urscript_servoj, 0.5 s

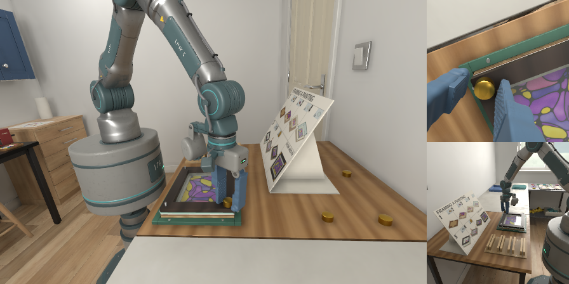R joints 36 42 101 0 41 -90, 468 -318 50, -6 5 -100, -80 60 7, 38. Torso joints 154. Base. Camera 520 -757 352, -13 94 -32, 99 11 -8
servoj([0.6296, 0.7318, 1.7667, 0.0052, 0.7145, -1.5632])
rq_move(148)
set_torso([0.154])
set_base([0.000, 0.000, 0.0000])

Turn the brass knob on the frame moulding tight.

servoj([0.6166, 0.7315, 1.7724, -0.1347, 0.6682, -2.6164])
